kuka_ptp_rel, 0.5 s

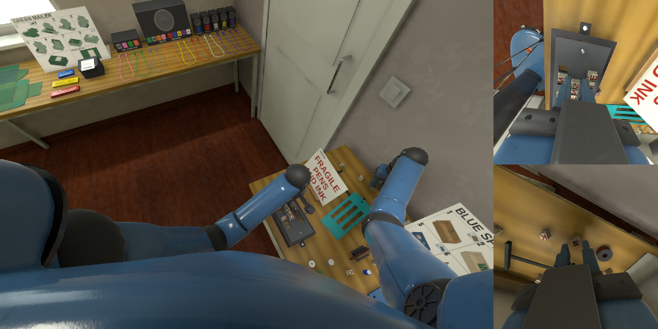R joints 30 31 61 0 -93 -10, 546 -485 803, 0 0 -100, -34 -94 0, 26. L joints -45 14 96 0 -109 79, 385 -93 844, 0 0 -100, 56 -83 0, 20. Torso joints 676. Base. Camera 97 11 1586, 50 9 -86, 17 -98 0

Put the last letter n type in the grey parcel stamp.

R: PTP_REL {A1 0.23, A2 0.19, A3 -3.05, A4 0.36, A5 3.06, A6 -0.74}
R: GRIP(23.2)
L: PTP_REL {A1 9.57, A2 -11.18, A3 16.02, A4 -0.05, A5 -3.41, A6 -0.85}
